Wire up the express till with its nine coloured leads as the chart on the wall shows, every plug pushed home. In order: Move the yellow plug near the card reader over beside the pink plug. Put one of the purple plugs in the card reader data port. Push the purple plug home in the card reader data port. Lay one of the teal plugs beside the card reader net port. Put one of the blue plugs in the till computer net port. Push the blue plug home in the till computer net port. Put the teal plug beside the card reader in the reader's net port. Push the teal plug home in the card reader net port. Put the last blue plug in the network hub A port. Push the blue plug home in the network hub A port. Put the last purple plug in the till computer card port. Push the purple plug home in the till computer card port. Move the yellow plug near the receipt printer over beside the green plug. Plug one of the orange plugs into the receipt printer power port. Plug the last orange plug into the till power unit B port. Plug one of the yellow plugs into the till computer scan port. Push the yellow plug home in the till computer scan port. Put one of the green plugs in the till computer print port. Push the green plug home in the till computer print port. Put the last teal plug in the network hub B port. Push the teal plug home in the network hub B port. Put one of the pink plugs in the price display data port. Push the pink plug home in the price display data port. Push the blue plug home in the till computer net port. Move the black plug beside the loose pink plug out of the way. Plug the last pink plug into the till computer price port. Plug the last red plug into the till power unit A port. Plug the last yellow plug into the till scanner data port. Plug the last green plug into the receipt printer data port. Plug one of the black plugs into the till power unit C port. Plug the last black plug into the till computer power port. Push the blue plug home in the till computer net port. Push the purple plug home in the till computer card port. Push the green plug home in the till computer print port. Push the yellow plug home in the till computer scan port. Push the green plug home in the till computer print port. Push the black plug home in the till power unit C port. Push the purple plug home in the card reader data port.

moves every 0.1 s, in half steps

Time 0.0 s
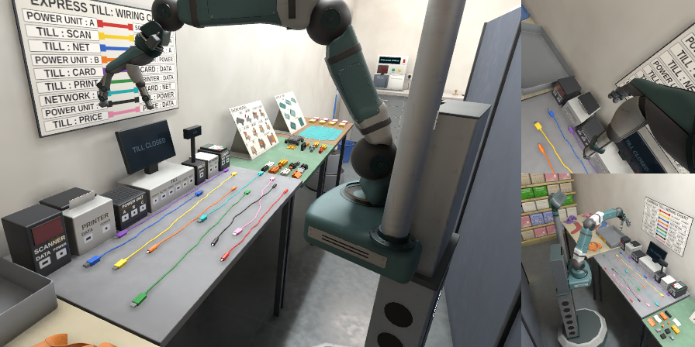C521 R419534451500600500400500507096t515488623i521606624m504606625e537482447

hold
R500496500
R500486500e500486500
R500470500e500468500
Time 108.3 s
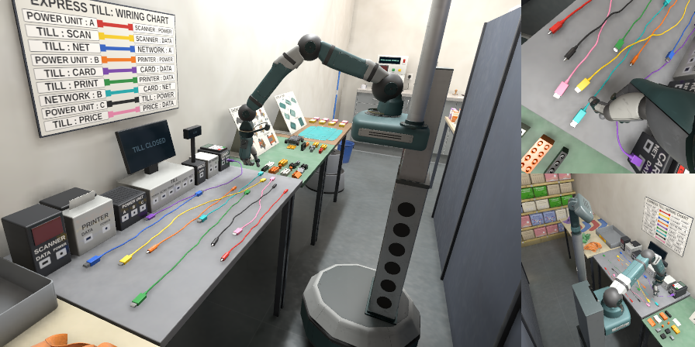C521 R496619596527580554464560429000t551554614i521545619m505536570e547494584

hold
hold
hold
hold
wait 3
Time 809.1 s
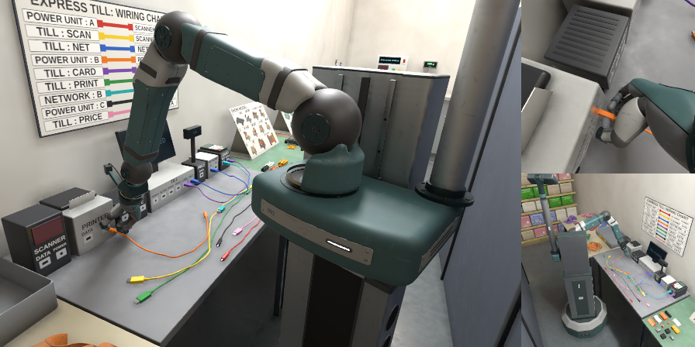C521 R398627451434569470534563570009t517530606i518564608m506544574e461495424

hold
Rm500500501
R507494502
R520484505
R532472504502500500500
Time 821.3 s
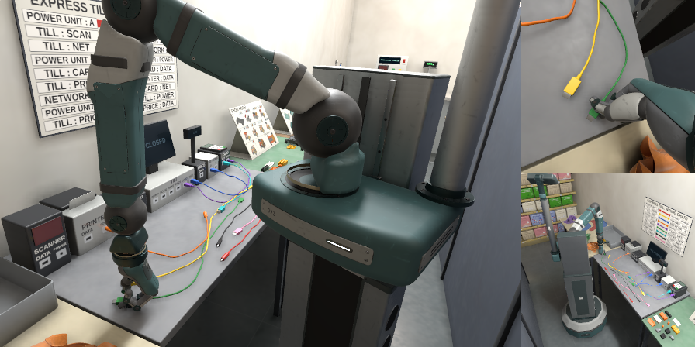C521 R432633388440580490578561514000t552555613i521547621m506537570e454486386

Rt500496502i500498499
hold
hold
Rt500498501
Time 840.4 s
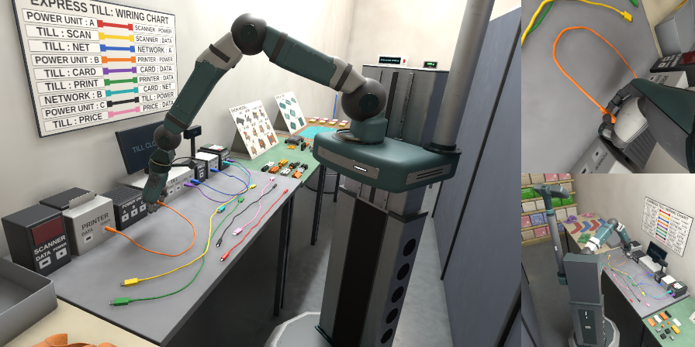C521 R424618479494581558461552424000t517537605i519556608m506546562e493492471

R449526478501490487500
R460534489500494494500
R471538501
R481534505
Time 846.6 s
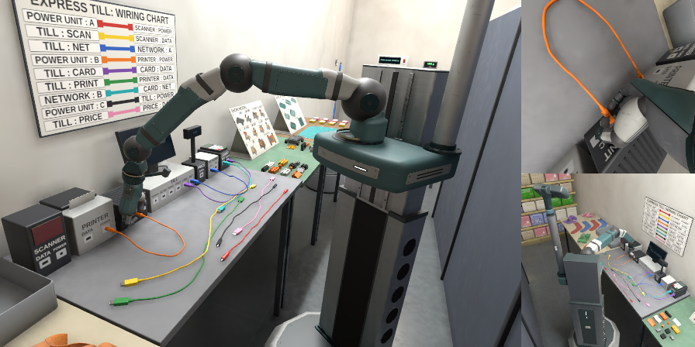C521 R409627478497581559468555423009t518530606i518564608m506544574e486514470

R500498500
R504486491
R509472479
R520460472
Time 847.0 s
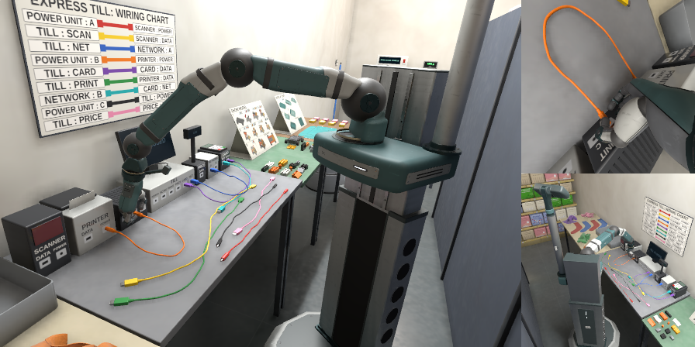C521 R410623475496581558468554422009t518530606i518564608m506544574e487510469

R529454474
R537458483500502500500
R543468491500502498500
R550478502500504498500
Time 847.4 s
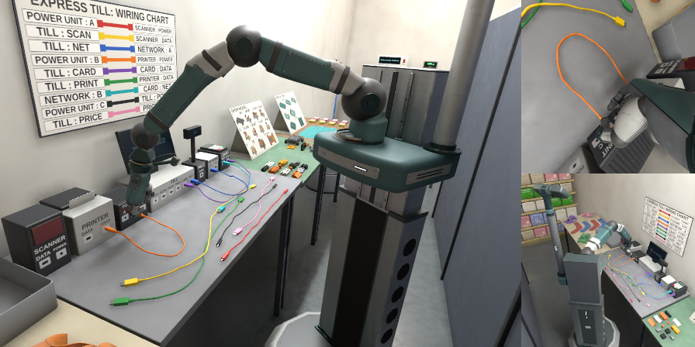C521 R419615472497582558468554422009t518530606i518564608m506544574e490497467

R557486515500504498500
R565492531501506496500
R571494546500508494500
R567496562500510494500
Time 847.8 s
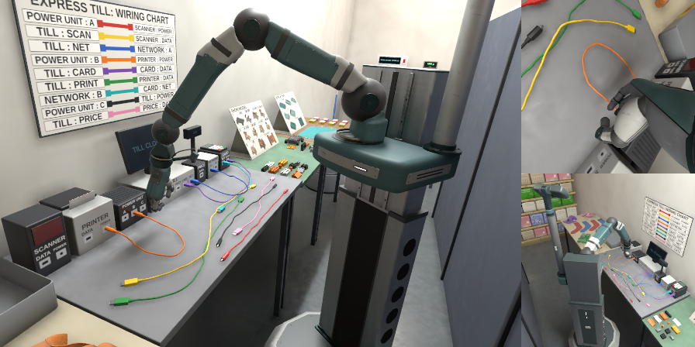C521 R433613480502582558465555424009t518530606i518564608m506544574e495487470

R560498574500510494500
R557500587500512494500
R559500597500512494500
R560500600500512494500
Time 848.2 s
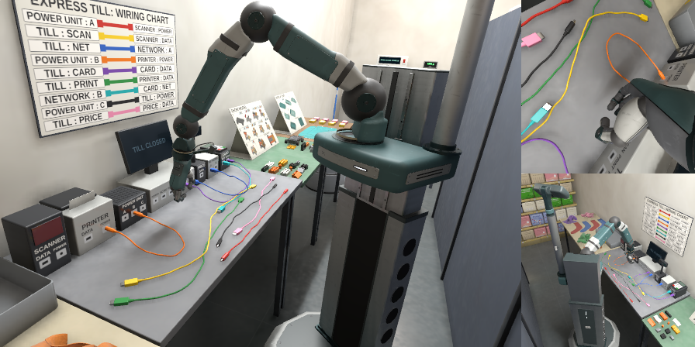C521 R446613498510581558461557427009t518530606i518564608m506544574e498482480

R558500601500512492500
R558500601500514492500
R558500601500514492500
R560500600499512494500
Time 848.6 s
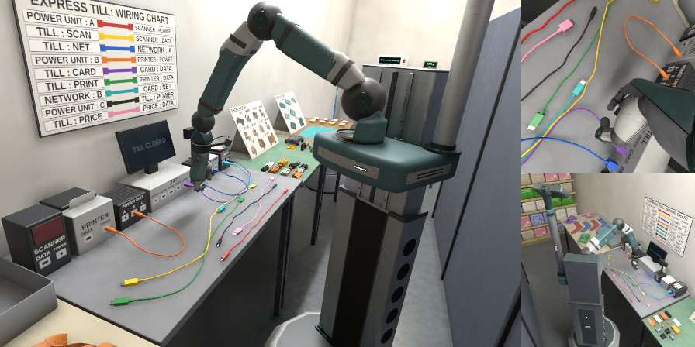C521 R459613520520580556458559431009t518530606i518564608m506544574e503480493

R560500600499512494500
R560500600499512494500
R560500600498512492500
R559504597496512493500
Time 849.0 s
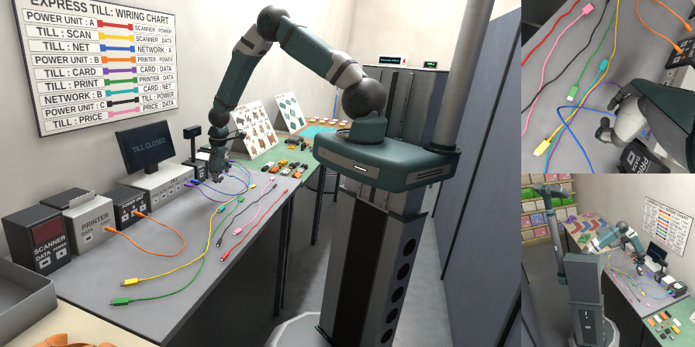C521 R473613541529580553454560434009t518530606i518564608m506544574e509480506

R556510593497512495500
R556518585497512497500
R552524576497510497500
R541524558497508497500
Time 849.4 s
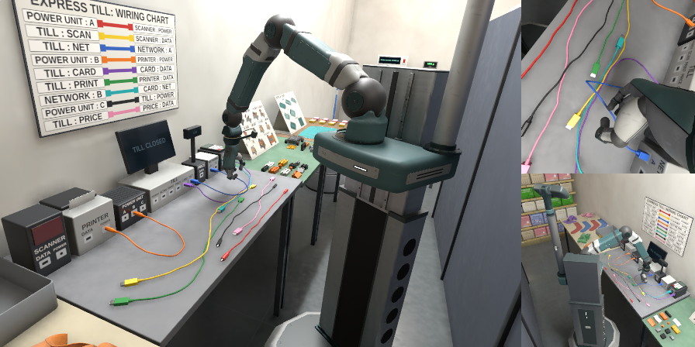C521 R485618558536580548451560437009t518530606i518564608m506544574e514485518

R529520540
R516512521500502500500
hold
hold
hold
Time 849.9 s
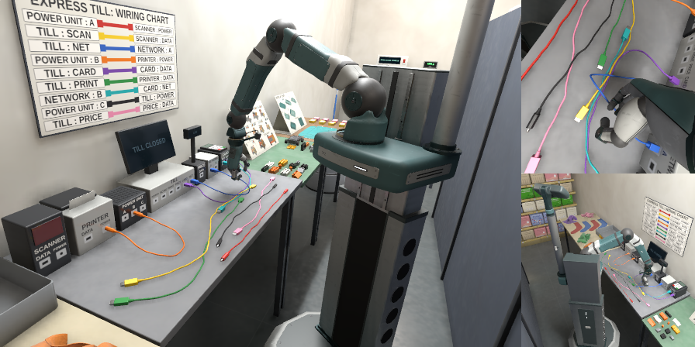C521 R488620562537580548451560437009t518530606i518564608m506544574e516488523

hold
Rt504499507i503493502m499493497
Rt513516507i504488503
Rt513523502i503488502m499494497
Rt512526498i501487501
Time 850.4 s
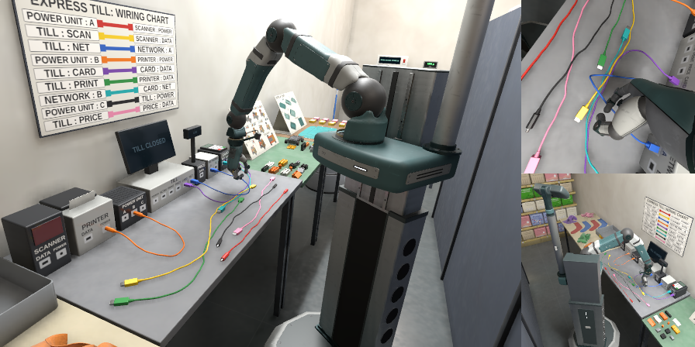C521 R488620562537580548451560437000t528540613i521555611m506537571e516488522

Rt509518498i499487500
Rt508510500i499487500
Rt506505501i498489500
Rt505500502i499496502
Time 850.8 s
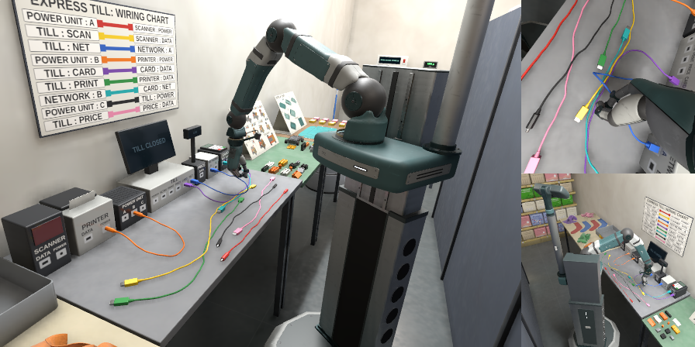C521 R488620562537580548451560437000t537555613i521543612m505537571e516488522

Rt505499502i499500504
Rt505500501i500503505
Rt505499501i500504505
Rt505499500
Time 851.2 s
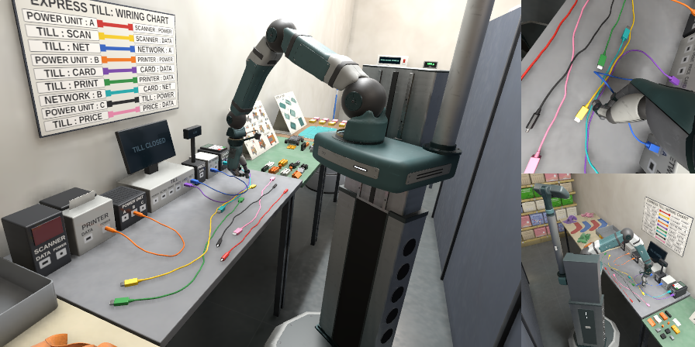C521 R488620562537580548451560437000t545554615i521544618m505537571e516488522

Rt493499502i500508505
Rt503499499i500508505
Rt506500499i501508505
Rt506500499
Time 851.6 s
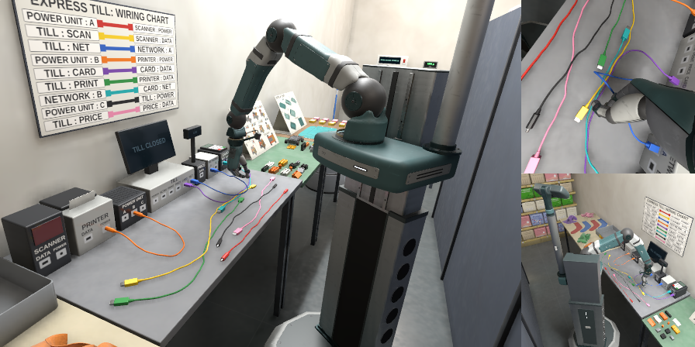C521 R488620562537580548451560437000t547553615i521553624m505537571e516488522

Rt505500499
Rt506501497
Rt508501497
Rt507501497
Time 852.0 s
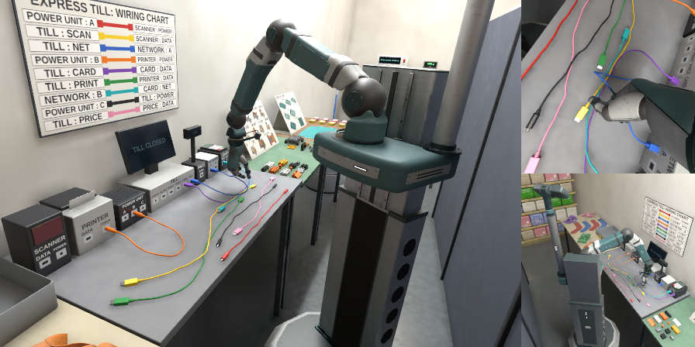C521 R488620562537580548451560437000t553553613i522554625m505537571e516488522

hold
hold
Rt496499502i499492495
hold
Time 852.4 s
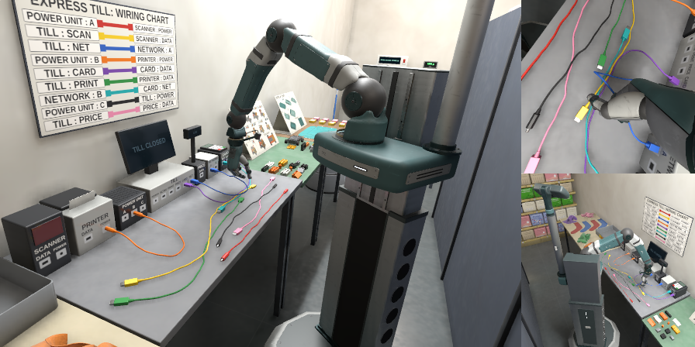C521 R488620562537580548451560437000t558554612i521553625m505537571e516488522

Ri499492495
hold
Ri500499499
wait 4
Ri501507505
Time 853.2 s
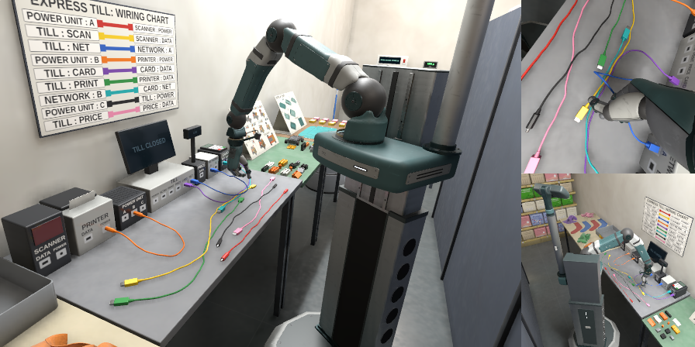C521 R488620562537580548451560437000t554553613i521545620m505537571e516488522

hold
Ri500507505
hold
Ri500502501
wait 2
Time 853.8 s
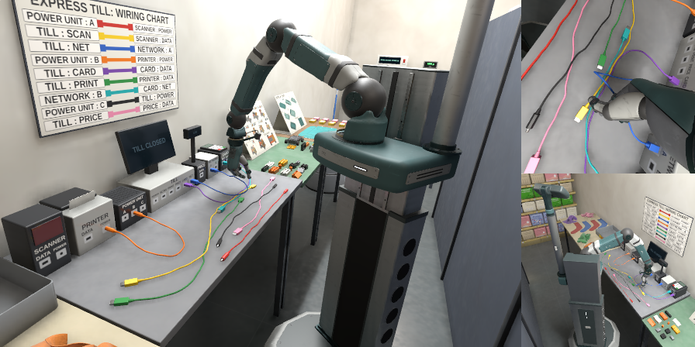C521 R488620562537580548451560437000t554553613i521554626m505537571e516488522

hold
hold
R514510515
R530520530
R538526538
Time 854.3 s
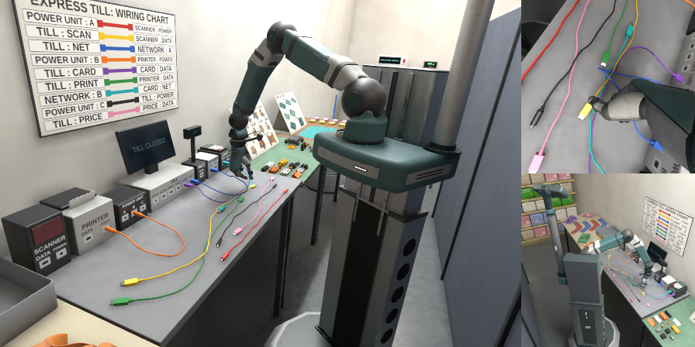C521 R491622565537580547451560437000t554553613i521554626m505537571e517489525

R536526536
R527526526
R516526516
R506524507
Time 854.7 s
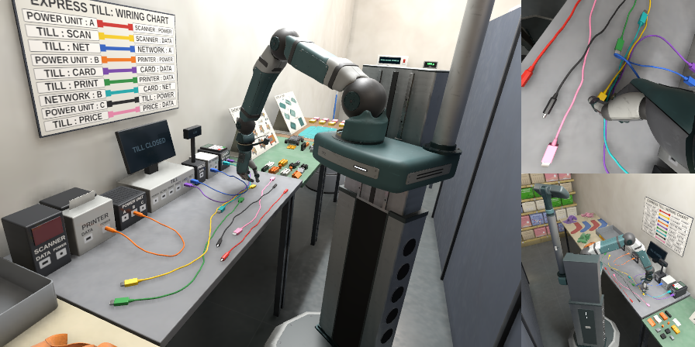C521 R497628571537580547451560437000t554553613i521554626m505537571e520494530

R498520500
R489514497
R478506495500500500500
R471500493
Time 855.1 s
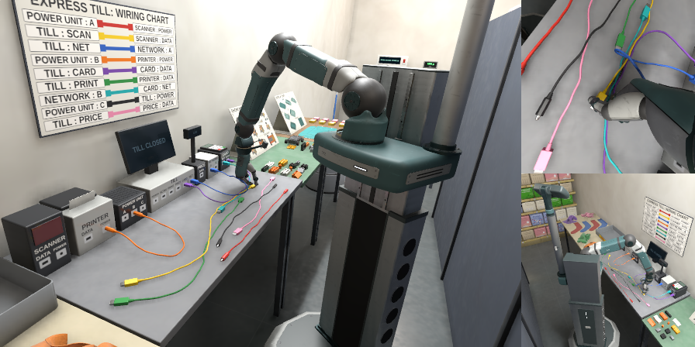C521 R495631571537580547451560437000t554553613i521554626m505537571e518497530

R471500491
R470500489
R470500487
R472498486
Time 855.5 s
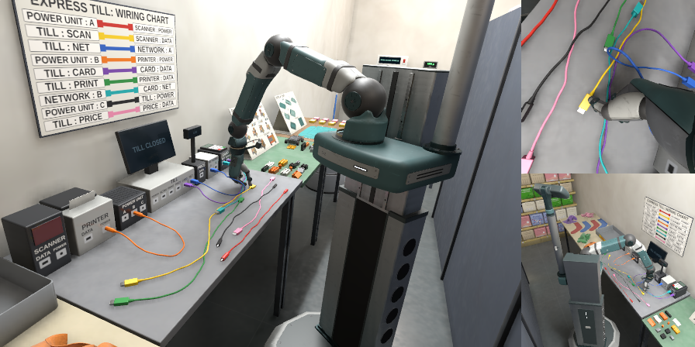C521 R488631568537580547451560437000t554553613i521554625m505537571e515499528

R479494489
R488480493
R495466497
R500456500
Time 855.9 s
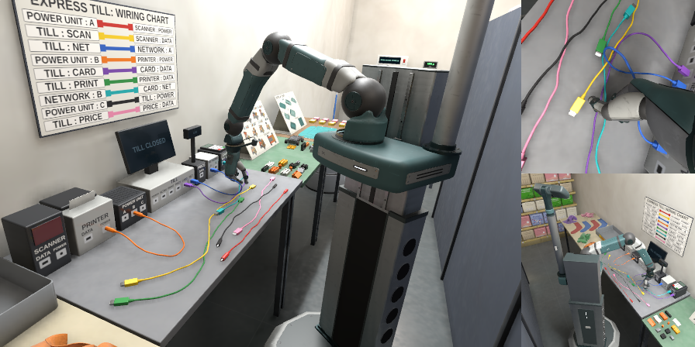C521 R485627567537580547451560437000t554553613i521554626m505537571e514496526

R500456502
R502472500
hold
hold
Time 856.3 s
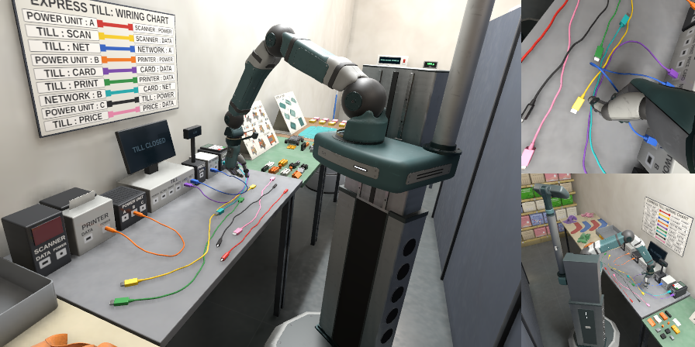C521 R485621567537580547451560437000t554553613i521554626m505537571e515491524

hold
R503498487500498500500
R506496474500496500500
R506494468500494500500
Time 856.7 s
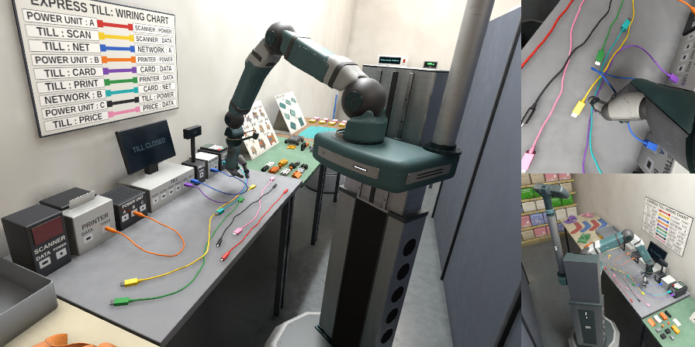C521 R486620563536580548452560436000t554553613i521554626m505537571e515490523

R505496472500494500500
R502498483
hold
R502500500
hold
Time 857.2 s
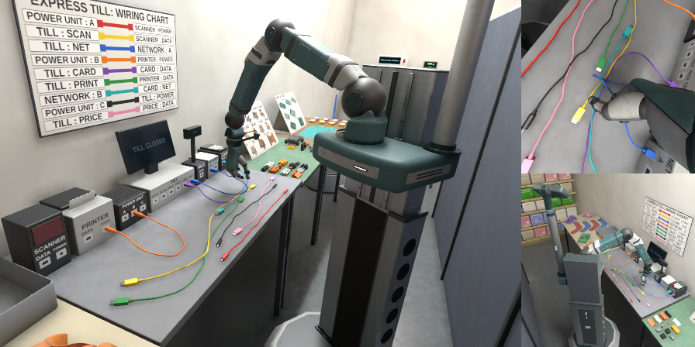C521 R486620560535580549453560435000t554553613i521554626m505537571e515487521

Rt498500500i499493495
Rt499500500i499493496
Ri499493495
Rt501500500
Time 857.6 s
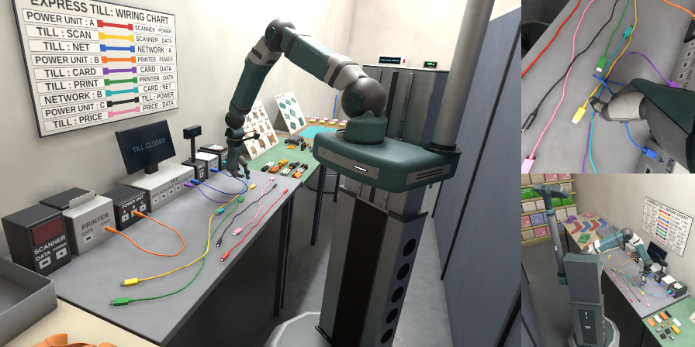C521 R487620560535580549453560435000t553553613i520547621m505537571e515487521

Ri500498498
hold
hold
hold
hold
hold
Rt500502498
hold
Rt500502499
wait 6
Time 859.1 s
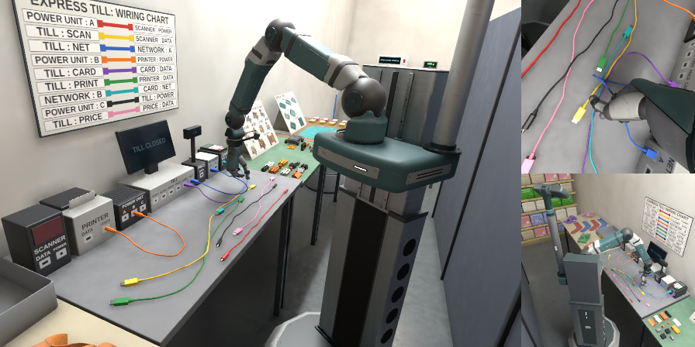C521 R487620560535580549453560435000t554555612i520545619m505537571e515487521

R513512511500494500500
R526526522500490498500
R536534530500486498500
R539536532500486500500
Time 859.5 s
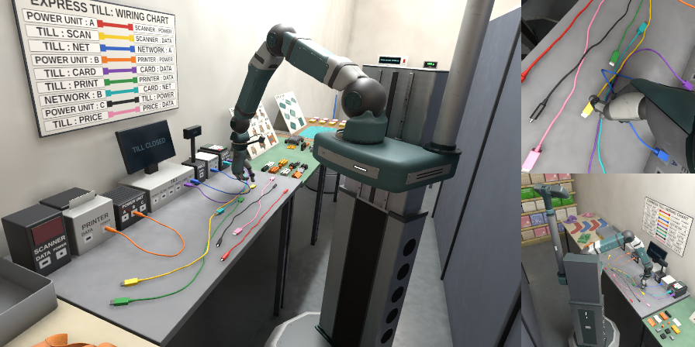C521 R492625565532580551459560431000t554555612i520545619m505537571e517491525

R531534525500488500500
R518530516500492500500
R508526506
R502522500
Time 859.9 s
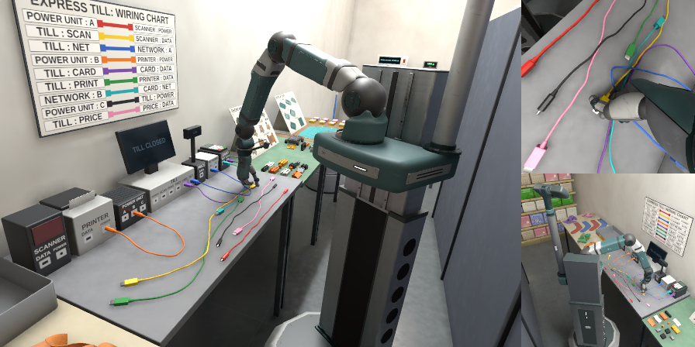C521 R496632568529580552462560429000t554555612i520545619m505537571e518496529

R499514494
R496506491
R493502487
R492500485t499500499
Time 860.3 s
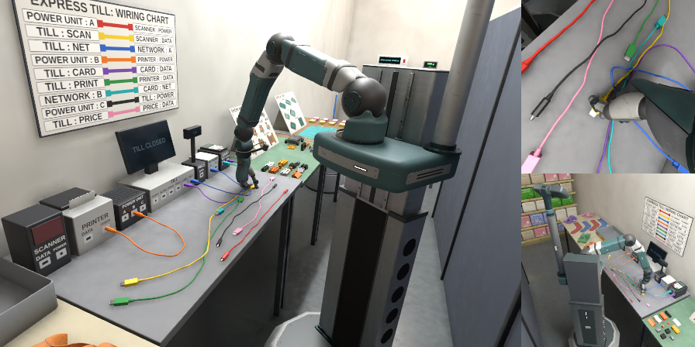C521 R495633566529580552462560429000t554554612i520545619m505536570e517497529

Rt500496499
R499500496t501492500
Rt500499499
Rt499502500
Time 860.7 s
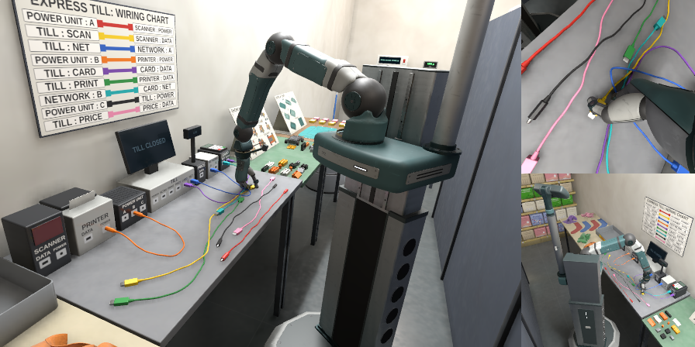C521 R494633565529580552462560430000t554550611i520545619m505536570e516497528

Rt499505500
Rt499505498
R502502500t499503499
R504502499
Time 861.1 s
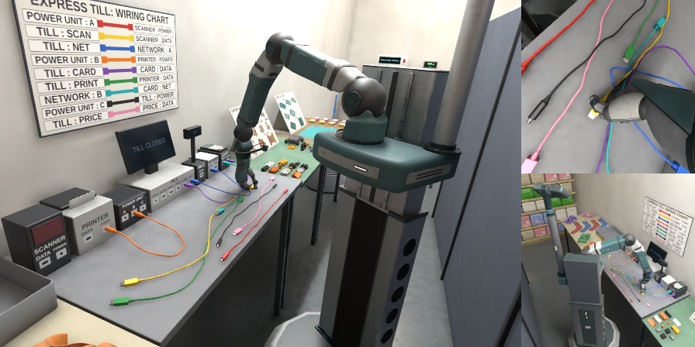C521 R494633565529580552462560430000t554555610i520545619m505536570e516497528

hold
Rt500499501i500500501
Rt500497501i500499500
Rt500495501
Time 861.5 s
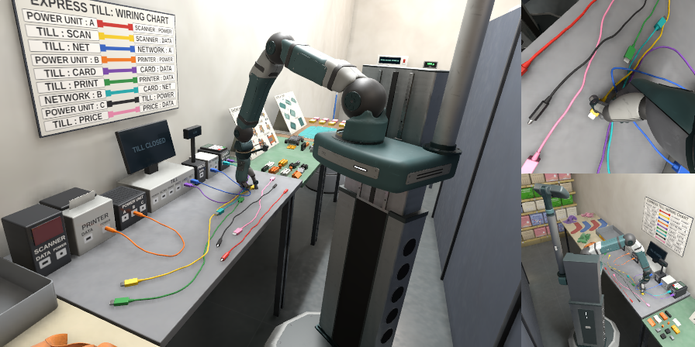C521 R495633565529580552462560430000t554554611i520545620m505536570e516497528

Rt500495501
Rt492496504
Rt492503502
Rt492507500i501500500
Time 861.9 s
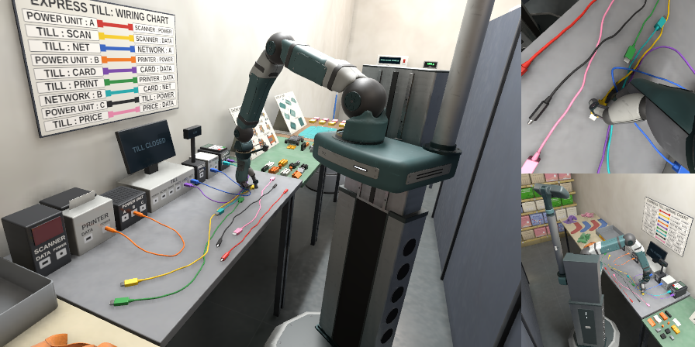C521 R495633565529580552462560430000t550550614i520545619m505536570e516497528

Rt492510498i501501500
Rt492510498i501502500
Rt492510498i500502500
Rt494507499
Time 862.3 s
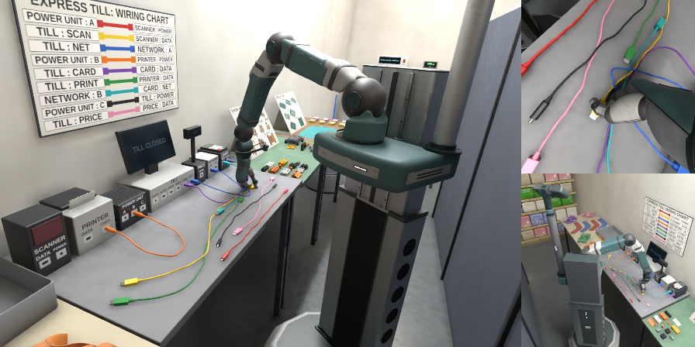C521 R495633565529580552462560429000t550553613i521546619m505536570e516497528

hold
hold
hold
hold
R500502498
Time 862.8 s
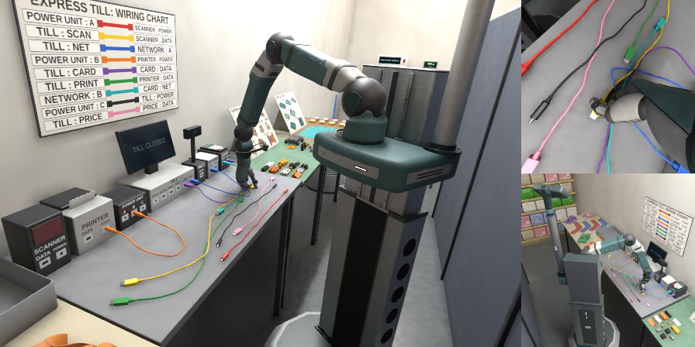C521 R495633565529580552462560429000t550553614i521546619m505536570e516497528

R503496497
R507490496
R507486496
R507484496
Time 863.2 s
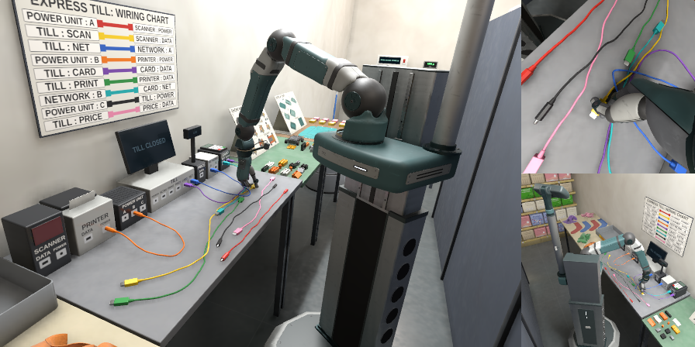C521 R496631564529580552462560430000t547556613i521547619m505536570e517494528

R506490499
hold
hold
hold
R490488492
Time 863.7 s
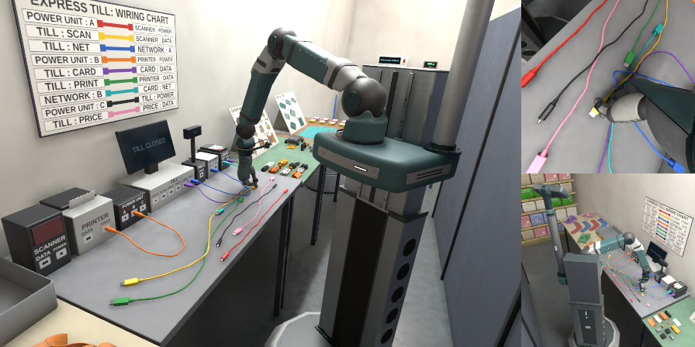C521 R497630564529580552462560430000t544559613i521547619m505536570e518493528

R479474483502502501500
R473466476
R473464476500502500500
R474468480
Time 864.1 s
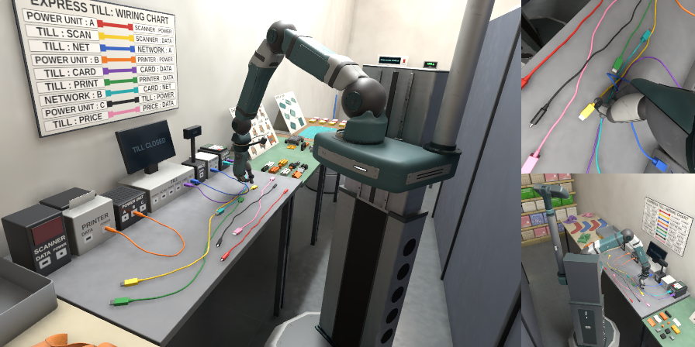C521 R492623560529580553461560430000t544559613i521547619m505536570e516488523

R478474485500504500500
R487484489
hold
hold
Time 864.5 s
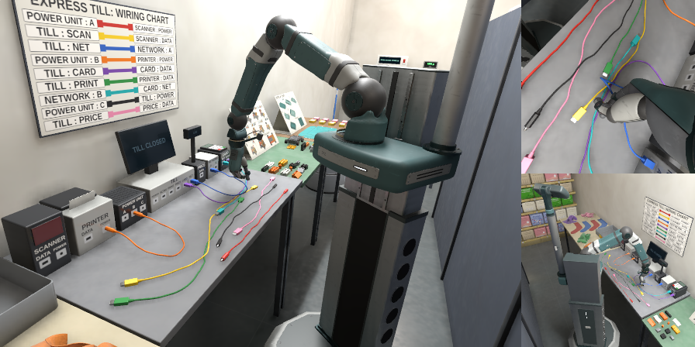C521 R488620558530580552460560431000t544559612i521547619m505536570e516485520

hold
Rt500494504i500498500
Rt505494502
hold
Rt506498499
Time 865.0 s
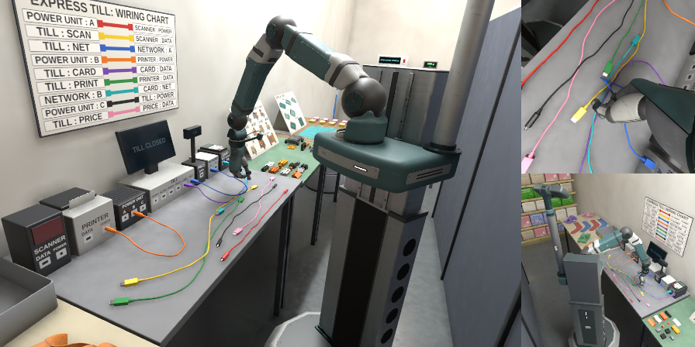C521 R489620558530580552460560431000t547554615i521545620m505536570e516485520

Rt505499499
Rt505500499
hold
hold
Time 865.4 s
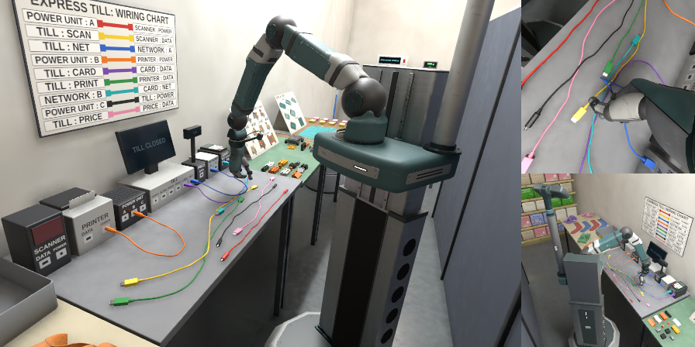C521 R489620558530580552460560431000t554553613i521545619m505536570e516485520

hold
Rt499502499
Rt500502498
Rt500502499
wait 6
R511512510
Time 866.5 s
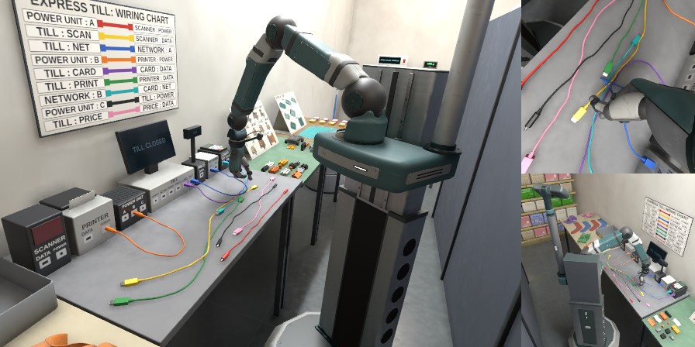C521 R489620558530580552460560431000t554555612i521545619m505536570e516485520

R521526517
R527534524500502498500
R529536526
R524536521500502500500
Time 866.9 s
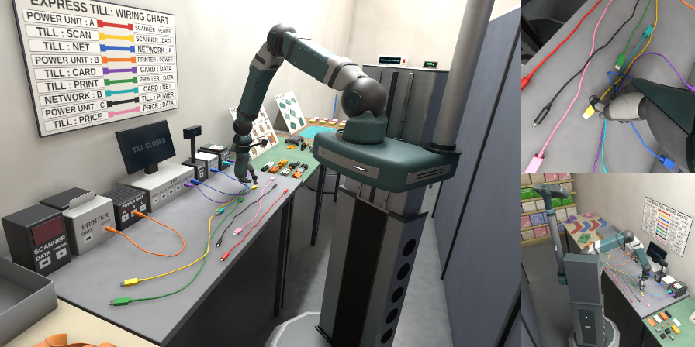C521 R495627563531580551459560431000t554555612i521545619m505536570e517490525

R516534513
R508528506
R502524501
hold
